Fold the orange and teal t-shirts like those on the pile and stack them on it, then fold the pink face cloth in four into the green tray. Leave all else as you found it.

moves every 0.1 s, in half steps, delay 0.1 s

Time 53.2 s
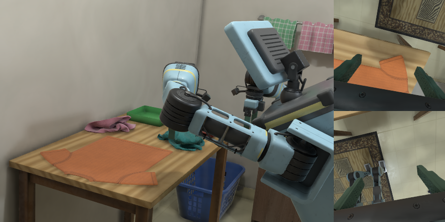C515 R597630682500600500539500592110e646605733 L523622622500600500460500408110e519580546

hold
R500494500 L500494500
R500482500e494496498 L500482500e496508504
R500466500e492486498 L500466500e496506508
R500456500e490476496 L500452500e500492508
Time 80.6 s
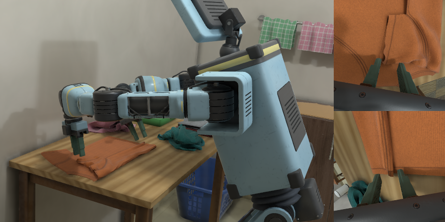C515 R485656710545587480421549537034e535598742 L432656646518598492565482426035e465590586

R472470512512500526500 L492470508504494512500
R472470512512500530500 L496472506504496512500
R472472512514500530500 L496472506504496510500
R472470514514500530500 L496472508504496510500
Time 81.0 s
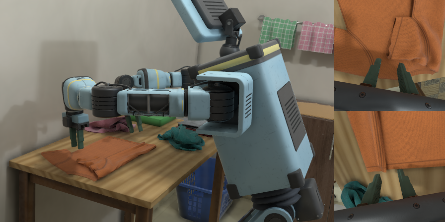C515 R479650713526596488413529540034e538593747 L431649647509599496569491428035e464586582

R472468512512500530500 L494470508504496510500
R472468512512500528500e514474518 L494470506504496510500
R476470512512500526500 L496474506504496510500
R484482506508500518500 L498484504
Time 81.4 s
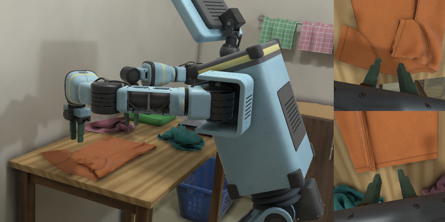C515 R473643715505600498409506542034e542588751 L430643649502600499572498430035e463583580

hold
L500502500500500500500
hold
L500500500
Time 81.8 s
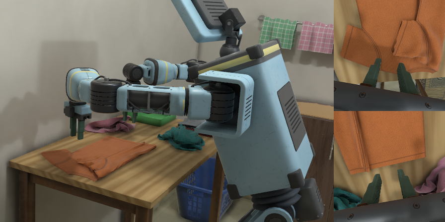C515 R472641716499600500409500542034e542588751 L429642649500600500572500431035e463582580

hold
B501500500
B503500500
B504500500
B506500500
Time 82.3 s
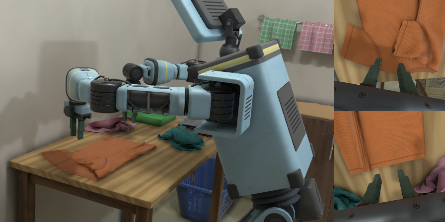C515 R472641716500600500409500542034e541588751 L429642649500600500572500431035e462582580

B507500500
B507500500
B508500500
B509500500
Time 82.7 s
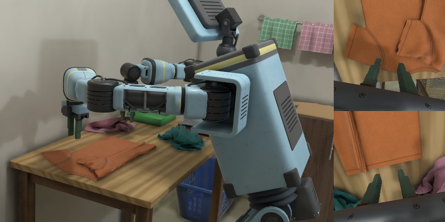C515 R469641717500600500409500542034e538588753 L426642651500600500572500431035e460582581

B509500500
B510500500
B510500500
B510500500
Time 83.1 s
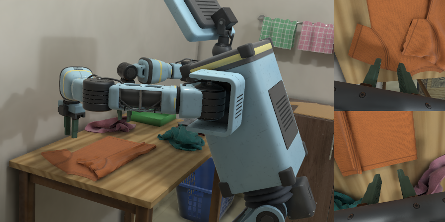C515 R465641719500600500409500542034e534588754 L422642652500600500572500431035e456582583

B510500500
B511500500
B511500500
B510500500
